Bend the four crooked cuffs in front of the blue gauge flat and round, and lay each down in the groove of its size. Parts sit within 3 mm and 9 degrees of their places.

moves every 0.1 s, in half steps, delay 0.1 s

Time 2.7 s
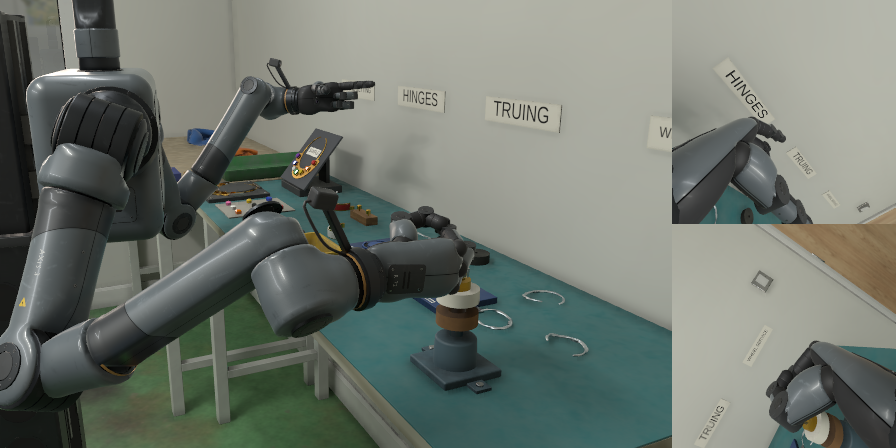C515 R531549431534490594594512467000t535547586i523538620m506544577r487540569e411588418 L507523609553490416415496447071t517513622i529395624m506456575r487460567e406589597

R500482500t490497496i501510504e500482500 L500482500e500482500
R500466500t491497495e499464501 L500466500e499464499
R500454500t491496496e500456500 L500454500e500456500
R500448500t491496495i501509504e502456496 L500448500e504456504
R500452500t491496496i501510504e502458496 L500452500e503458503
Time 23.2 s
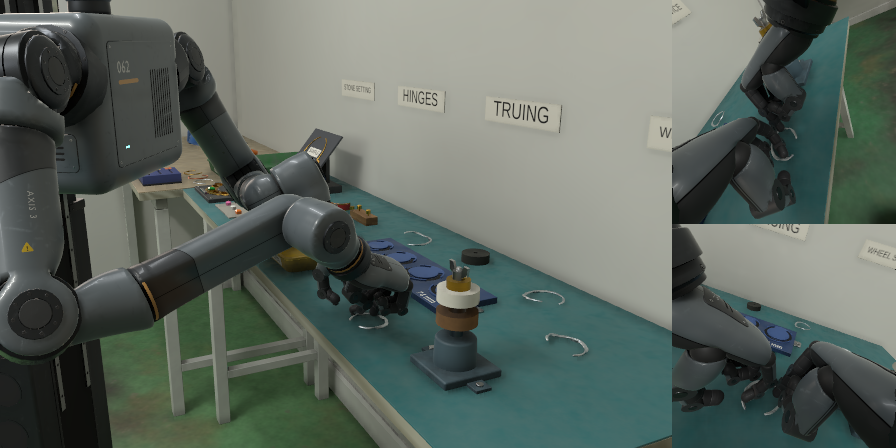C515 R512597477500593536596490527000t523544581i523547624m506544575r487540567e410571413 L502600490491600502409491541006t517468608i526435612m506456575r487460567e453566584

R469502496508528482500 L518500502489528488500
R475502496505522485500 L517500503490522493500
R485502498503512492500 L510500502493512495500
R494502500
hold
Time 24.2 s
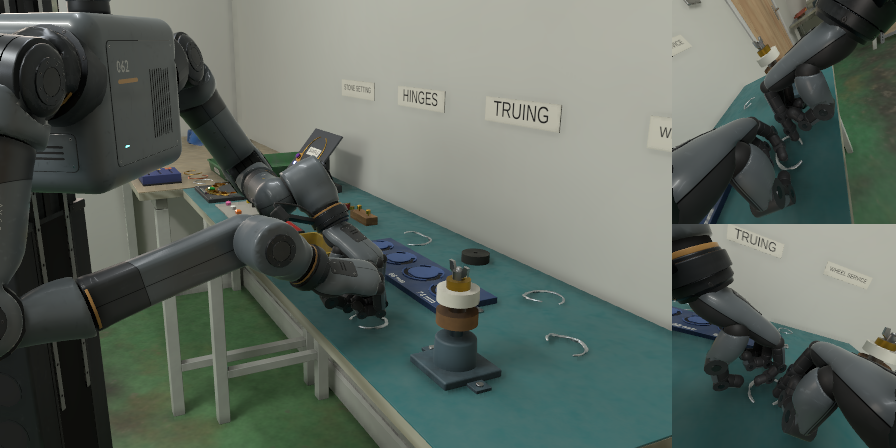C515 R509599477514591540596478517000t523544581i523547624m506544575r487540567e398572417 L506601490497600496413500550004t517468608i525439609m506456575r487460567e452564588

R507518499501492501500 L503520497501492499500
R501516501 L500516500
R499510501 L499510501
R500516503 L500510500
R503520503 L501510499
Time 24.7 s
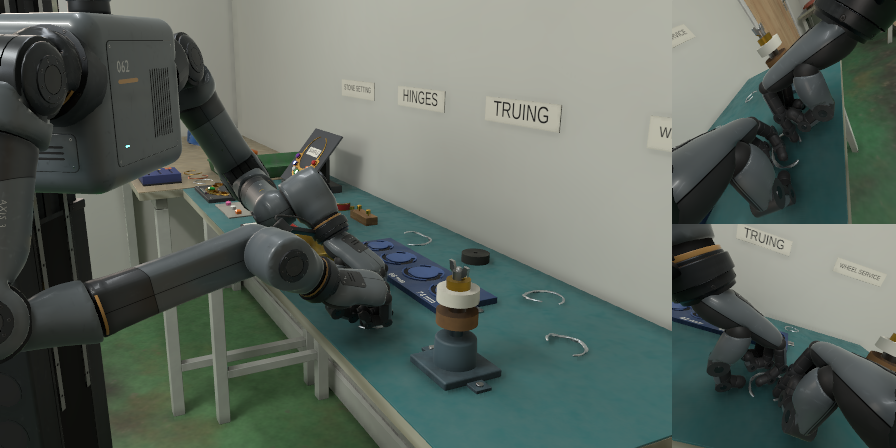C515 R510602477512590541595478521000t523544581i523546623m506544575r487540567e400572415 L507605490498600496411500546004t517468607i525439609m506456575r487460567e450565586

R500522503499500501500 Lt500502500i500501500
Ri500501500 Lt501497499i500506498m500500498r500500498
L501508501t502492497i499510495m500500497r500500497
Ri500500501 L501508501t502490496i499510495m500500497r500500497
Ri500501501 Lt500502502i500494502m500500502r500500502
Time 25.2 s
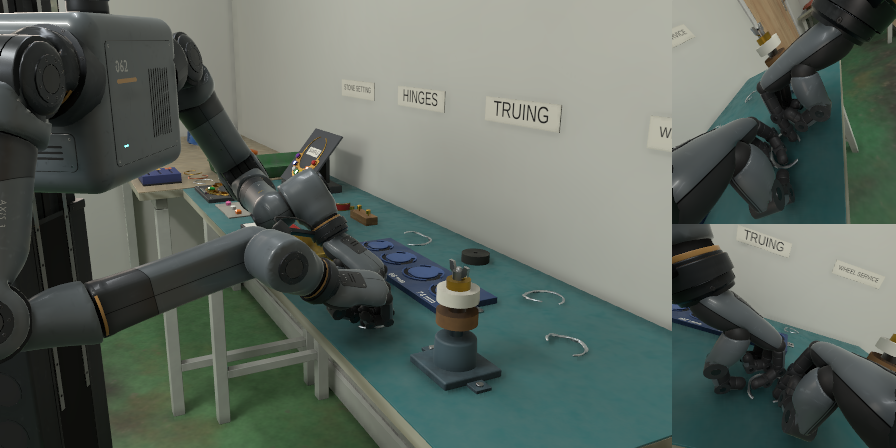C515 R510602477513590541595477520000t523544581i523545623m506544575r487540567e400572416 L506605490498600496411500547000t518463604i525447605m506456572r487460564e450566586

R497524500i500500501 L503504506t499506504i501490505
R499526499i500503501 L502504511t499508505i501490505
R500530497 L502506517t499507504
R502532496i500503501 L502508520t499506503i500495502
Ri500504501 L502510520t499505502
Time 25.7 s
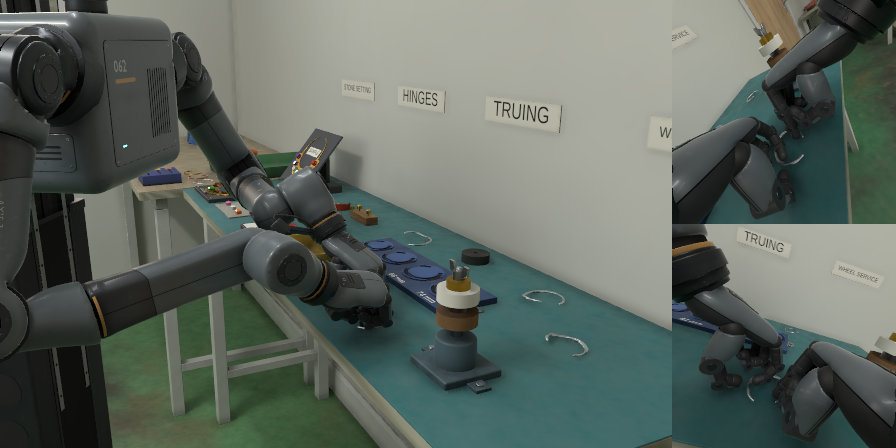C515 R510602477514590542595476521000t523543581i523546623m506544575r487540567e400572415 L506605492499600495412501547005t518468608i525436610m506456575r487460567e449565589

R503532497 L503510521t499505502i500499501
Li500502501
Ri500505502 L506512516i500504500
L506514516503498503500t499502501i500505499
L506514516t499500500i499507498
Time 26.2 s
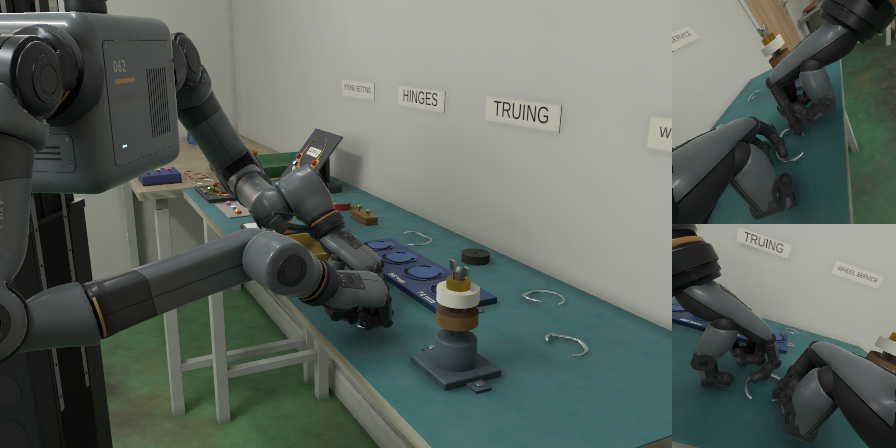C515 R510602477514590542595476520000t523543581i523546623m506544575r487540567e400572415 L505604494499600495412501547010t517471609i526433611m506456575r487460567e448564590

L506514519i499508498
L506514521t499499500i499509497
Ri500505502 Lt499499500i499510497
Ri500506502 Lt500498499
L505514514i499511496
L507514510t501498499i499512495
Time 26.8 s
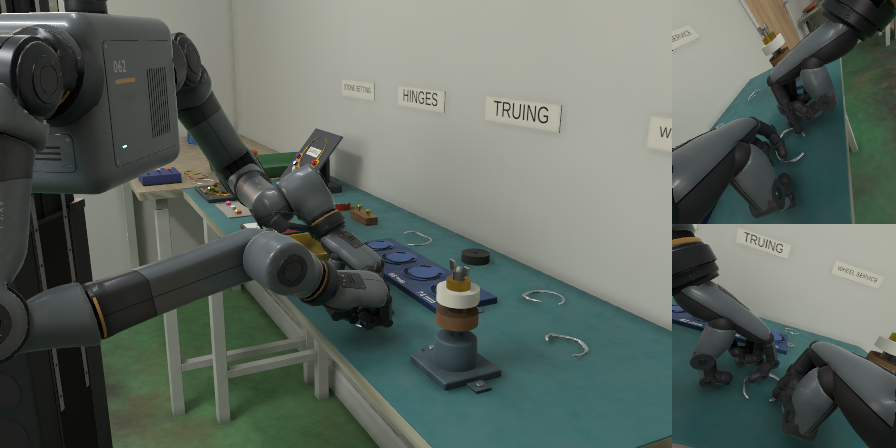C515 R510602477514590542595476520000t523544581i523546623m506544575r487540567e400572416 L506604494499600495412501547008t516470608i526434611m506456575r487460567e448564591

Li499513495
hold
Li499512495
Li499512495
Li499512494
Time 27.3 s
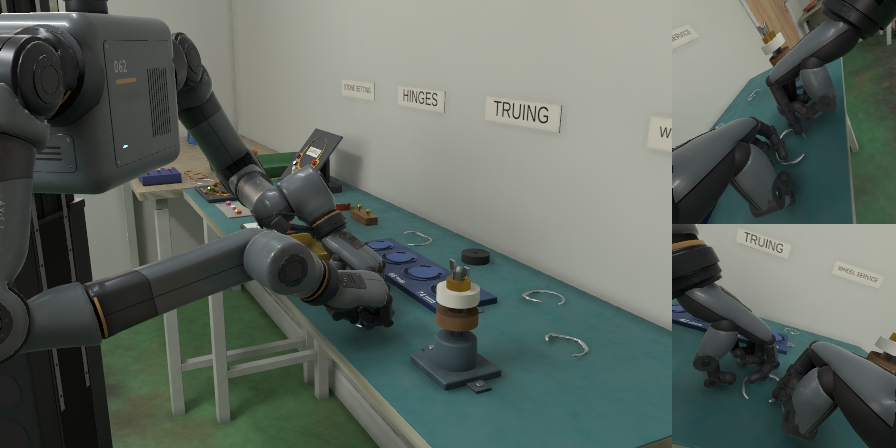C515 R510602477514590542595476521000t523544581i523545623m506544575r487540567e400572415 L506604494499600495412501547005t517468607i525437610m506456575r487460567e448564590

Li499513494
hold
L501510521
Ri501507502 L500510527
R500532494 L502510526
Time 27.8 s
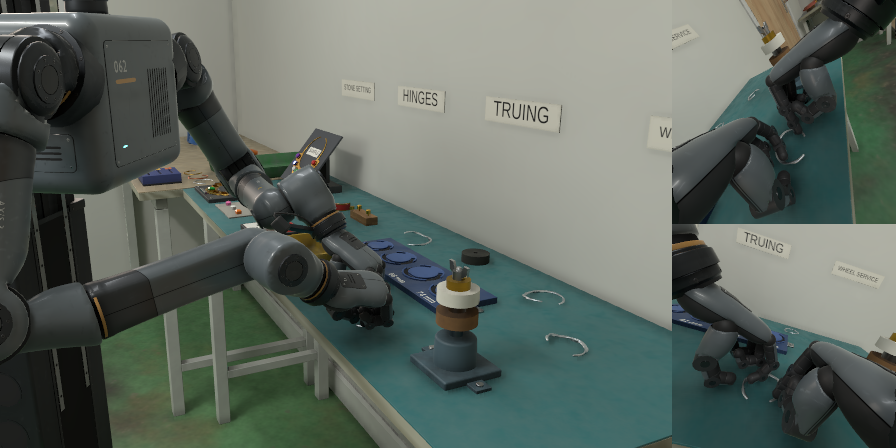C515 R510602477514590542595476521000t523544581i523546623m506544575r487540567e400572416 L506605495498600495412501547004t517468607i525438610m506456575r487460567e448564591

Ri500506502 Li499512493
Ri501507503 L505510512e501494507
L505510506
Ri501506502
Ri501507502
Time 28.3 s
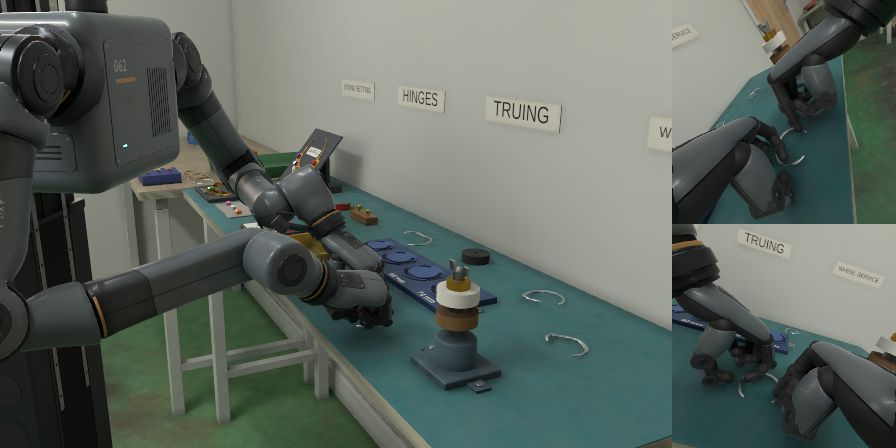C515 R510602477513590542595476521000t523544581i523547624m506544575r487540567e400572415 L506605495498600496412501547004t517468607i525441609m506456575r487460567e448563591

hold
Li499509494
R503530494 Lt501502501i500507495
R501524501i501508502
R501516507 Li500506495
R501504507 Lt501502501i500505496
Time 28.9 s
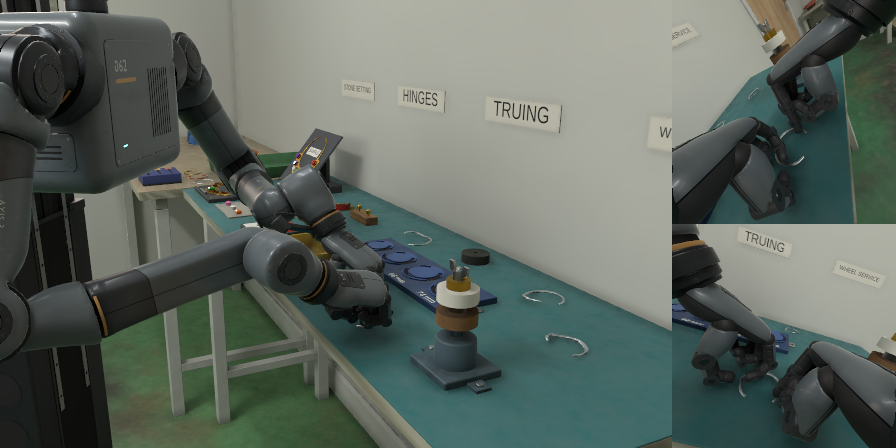C515 R510602478513590541595477521000t523544581i524548624m506544575r487540567e400572416 L506605495498600496412500547003t518469607i525442607m506456575r487460567e448563591

R500492503 Li500503498
R501480501 Lt499502502i500501499
R500470497 L501508504t498503502i500499500
R499464487494502497500i500499500 L499506496i500495503
R497462473487502495500i500498499 L498502489t497503503i501494504
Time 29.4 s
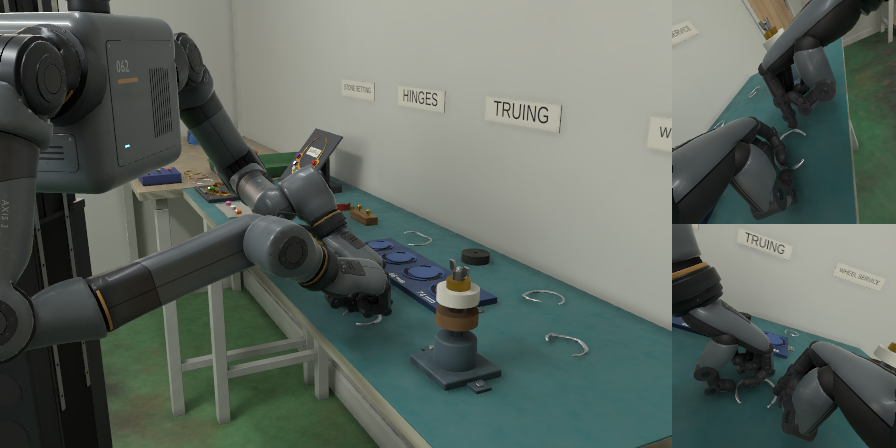C515 R510596477513591539595478521000t523544581i524550625m506544575r487540567e400572415 L506605495498600496411500546004t518470607i525443606m506456575r487460567e448564591

R494466449478502491500i500497499 L498498489
R490470427468504486500 L497492494i500497501
R489476415467506485500 L497482497t500502501
R489480415467506485500 L499474499500502500500t500500499
R490484425472504488500i500499500 L504480496500514500500t501498498
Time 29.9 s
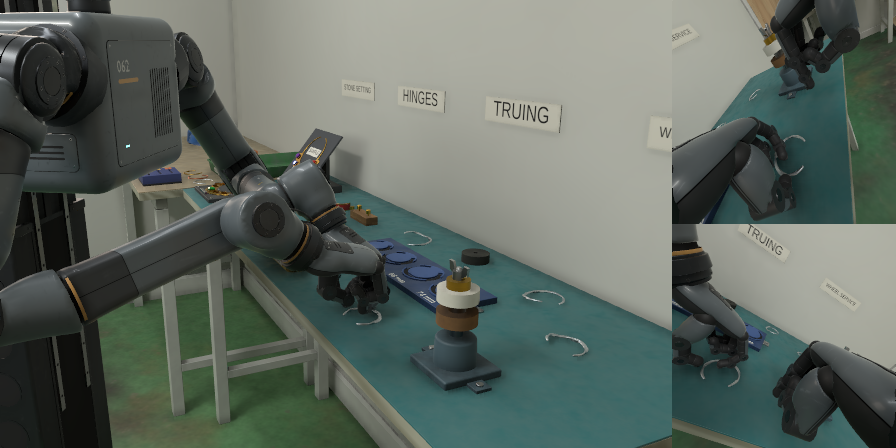C515 R508588457526596512593472524000t523544581i524548624m506544575r487540567e394567407 L506601494497600496412500547009t516472609i525437609m506456575r487460567e450564590

R493486436478504491500 L510492493501528499500
R495488447485502492500 L512498492501544499500
R496490460490502495500 L510498490500554500500
R497494479 L512498492500558500500
L512498492500560500500
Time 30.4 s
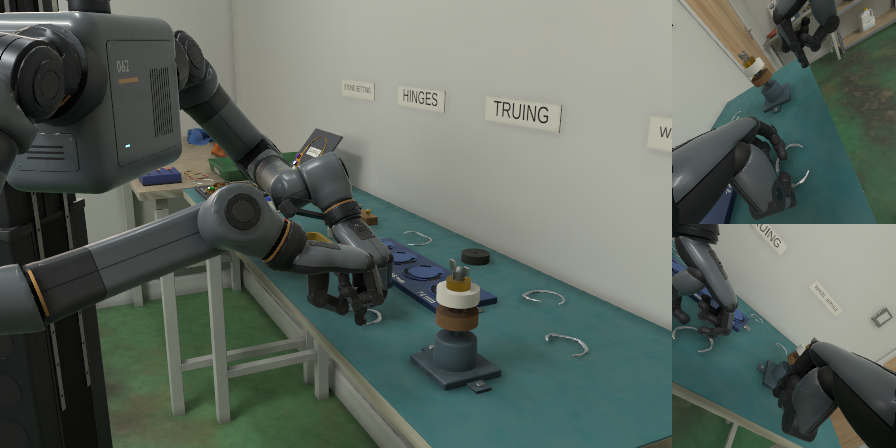C515 R506585444532595499592470525000t523544581i524548624m506544575r487540567e388562402 L508600491497600499439499579007t517470608i525437609m506456575r487460567e460555595

L509498492500560500500
L509498492500560500500
L510498493499560499500
L507496493499560499500
L507498493500562500500
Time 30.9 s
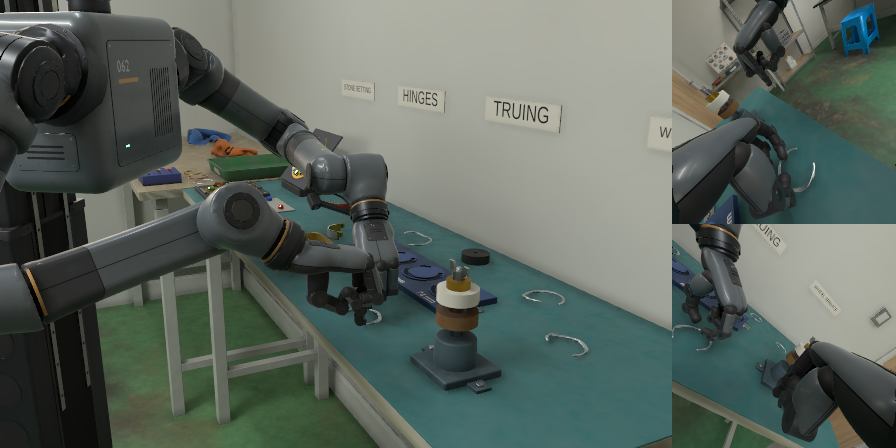C515 R506585444532595499592470525000t523544581i524548624m506544575r487540567e388562403 L510599490498600500492500600007t517470608i525437609m506456575r487460567e474542594

L507498493500562500500
L506498492500562500500
L506498492500562500500
L506498492500560500500
L507498490499560499500
